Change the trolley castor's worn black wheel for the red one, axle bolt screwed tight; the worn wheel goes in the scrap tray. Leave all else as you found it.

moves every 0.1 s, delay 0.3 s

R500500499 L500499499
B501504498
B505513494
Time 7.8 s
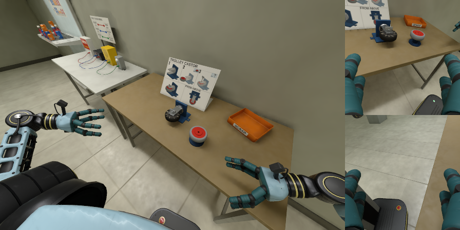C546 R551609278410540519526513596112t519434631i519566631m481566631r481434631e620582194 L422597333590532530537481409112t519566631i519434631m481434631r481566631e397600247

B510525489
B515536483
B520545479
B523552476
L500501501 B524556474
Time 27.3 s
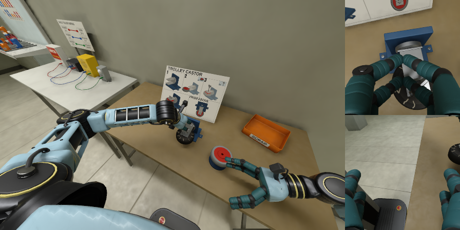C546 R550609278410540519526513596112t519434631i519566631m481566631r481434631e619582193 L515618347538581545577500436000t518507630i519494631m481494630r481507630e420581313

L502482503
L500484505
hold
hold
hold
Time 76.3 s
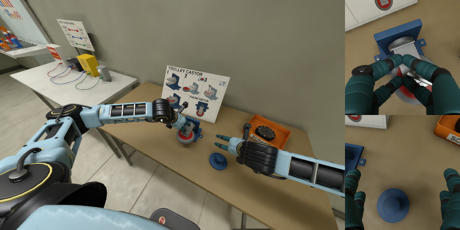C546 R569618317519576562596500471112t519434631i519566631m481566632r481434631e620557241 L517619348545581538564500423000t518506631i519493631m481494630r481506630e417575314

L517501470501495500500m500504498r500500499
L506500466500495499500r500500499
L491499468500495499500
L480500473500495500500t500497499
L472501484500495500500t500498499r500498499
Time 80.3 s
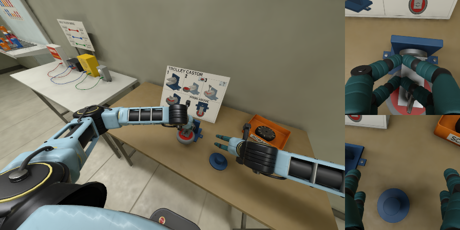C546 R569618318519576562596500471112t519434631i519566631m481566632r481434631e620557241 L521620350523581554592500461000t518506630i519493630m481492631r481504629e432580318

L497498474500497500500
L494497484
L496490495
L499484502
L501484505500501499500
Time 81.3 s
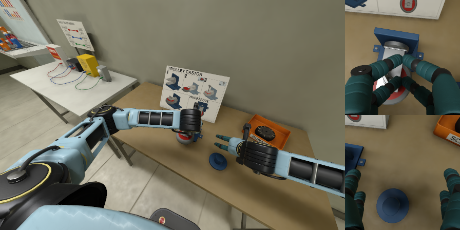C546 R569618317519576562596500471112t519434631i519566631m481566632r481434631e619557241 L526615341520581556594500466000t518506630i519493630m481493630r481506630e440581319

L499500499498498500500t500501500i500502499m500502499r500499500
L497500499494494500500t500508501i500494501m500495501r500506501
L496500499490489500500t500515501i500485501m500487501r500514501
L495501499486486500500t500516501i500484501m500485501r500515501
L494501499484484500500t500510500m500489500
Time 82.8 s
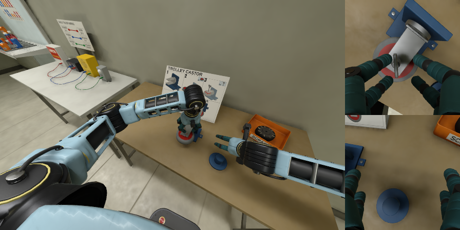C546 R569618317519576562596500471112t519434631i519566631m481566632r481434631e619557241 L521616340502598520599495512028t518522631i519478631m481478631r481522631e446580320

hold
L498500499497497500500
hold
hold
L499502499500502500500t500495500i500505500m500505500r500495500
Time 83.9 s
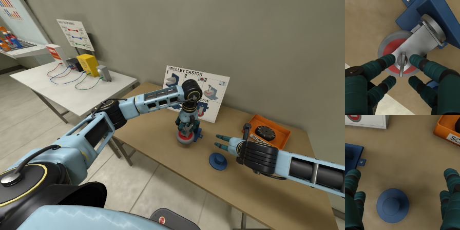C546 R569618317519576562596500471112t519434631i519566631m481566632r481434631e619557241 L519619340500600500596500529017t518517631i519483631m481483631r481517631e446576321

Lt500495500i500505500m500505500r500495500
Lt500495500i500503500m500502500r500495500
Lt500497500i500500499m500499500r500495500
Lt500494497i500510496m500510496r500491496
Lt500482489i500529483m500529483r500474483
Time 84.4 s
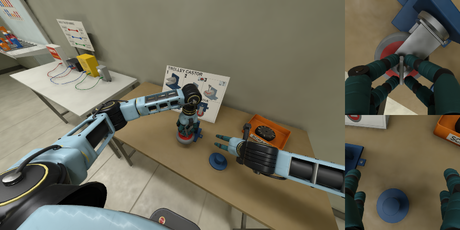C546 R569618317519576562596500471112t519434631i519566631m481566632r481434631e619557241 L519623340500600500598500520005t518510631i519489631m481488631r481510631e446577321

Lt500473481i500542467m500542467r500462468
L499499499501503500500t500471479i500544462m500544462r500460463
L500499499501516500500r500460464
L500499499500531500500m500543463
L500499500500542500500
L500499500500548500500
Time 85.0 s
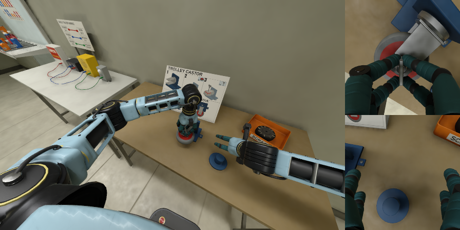C546 R569618317519576562596500471112t519434631i519566631m481566632r481434631e619557241 L519623340500600500598500519000t518506630i519491631m481491630r481506630e446578321

L500499500500549500500
L500499500500549500500
L500499500500545499500
L500499500500541499500
L500499501500538500500
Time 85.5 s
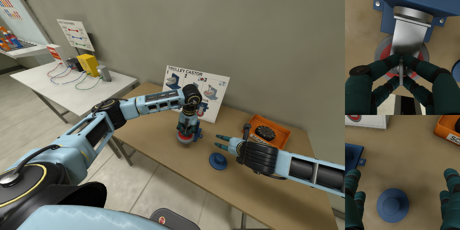C546 R569618317519576562596500471112t519434631i519566631m481566632r481434631e620557241 L519623340499600500596501472000t518506630i519491631m481491631r481506630e446576321

L500499501500535500500
L501499501500525500500
L501499500t500474482m500538467r500456462
hold
Lt500476483i500546461m500535469r500454460
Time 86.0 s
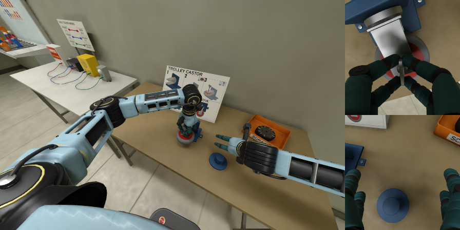C546 R569618317519576562596500471112t519434631i519566631m481566632r481434631e620557241 L519623340499600500559500420000t519505629i519490631m481494630r481509631e445574322

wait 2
L501498500t500487493i500528485m500521487r500472484
Lt499500500i500499500m500501500r500500501
Lt500502500i500498500m500498500r500502500
L501498500t500504500i500496500m500496500r500504500
L501496499t500512500i500491499m500488500r500509499
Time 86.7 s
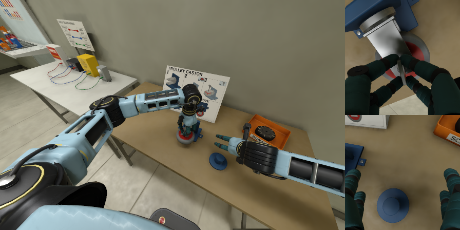C546 R569618317519576562596500471112t519434631i519566631m481566632r481434631e620557241 L519623340499600500552500414000t519504629i519487631m481496630r481512632e446573322

L500492499t500526501i500478498m500472500r500522498
L498486499501501499500t500530502i500475499m500470501r500524499
L496481499501500498500i500483499r500518499
L491478500502499496500i500492500
L485476502504497494500i500498500r500503500
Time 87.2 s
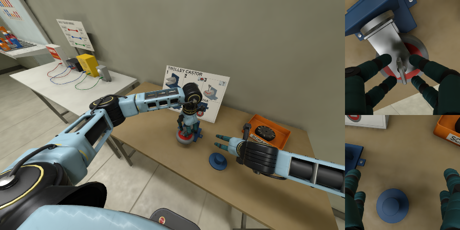C546 R569618317519576562596500471112t519434631i519566631m481566632r481434631e619557241 L519621340500600500549500413033t519522630i519473631m481478631r481526632e445573322

L477476504507496491500
L470478505509495488500t500501500
L464480506510494486500
L461481506510493484500
L460481507511493484500
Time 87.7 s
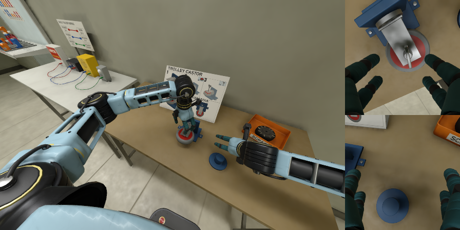C546 R569618317519576562596500471112t519434631i519566631m481566632r481434631e619557241 L514612341508599506552501414061t519538631i519461631m481461631r481539631e438570322

L461482507511493484500
L464483507510494485500
L468485505509494487500
L476488504507496490500
L483492502505497493500
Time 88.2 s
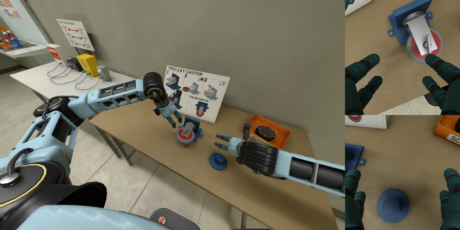C546 R569618317519576562596500471112t519434631i519566631m481566632r481434631e620557241 L499604345529593523560502420062t519539631i519461631m481461631r481539631e414568313

L491495501
hold
hold
hold
hold
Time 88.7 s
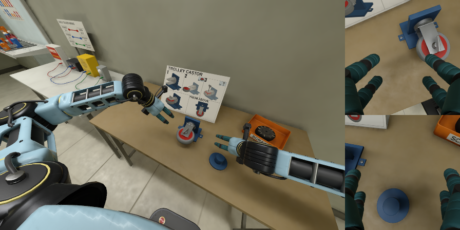C546 R569618317519576562596500471112t519434631i519566631m481566632r481434631e620557241 L492600347538587532564501423062t519539631i519461631m481461631r481539631e400564303

hold
hold
hold
L501500498
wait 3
L500499499
hold
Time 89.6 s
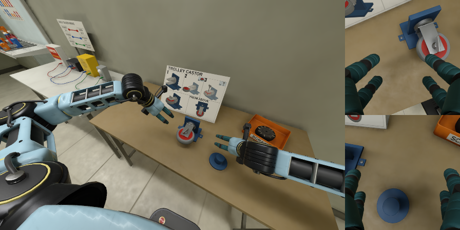C546 R569618317519576562596500471112t519434631i519566631m481566632r481434631e620557241 L491600347538587533564501423062t519539631i519461631m481461631r481539631e399564303

hold
hold
hold
hold
hold
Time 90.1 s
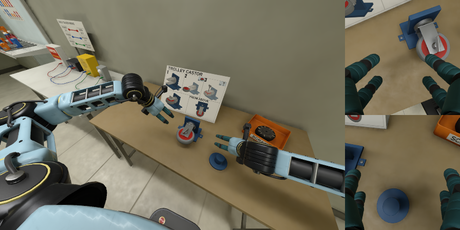C546 R569618317519576562596500471112t519434631i519566631m481566632r481434631e620557241 L492600347538587532564501423062t519539631i519461631m481461631r481539631e400564303

hold
hold
hold
hold
hold
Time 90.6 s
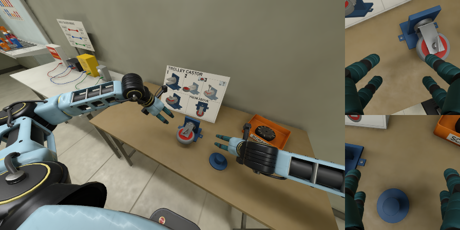C546 R569618317519576562596500471112t519434631i519566631m481566632r481434631e620557241 L492600347538587532564501423062t519539631i519461631m481461631r481539631e400564303

done
